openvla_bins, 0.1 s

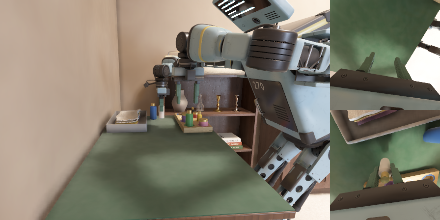R -21 -8 1170, 0 98 21, -7 -21 98, 31. L 83 -36 781, 0 98 21, 98 -4 18, 55. Base. Camera 338, 0 -98 -21

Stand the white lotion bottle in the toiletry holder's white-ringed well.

135 126 136 128 128 128 67 128 128 128 128 128 128 128 128 128 128
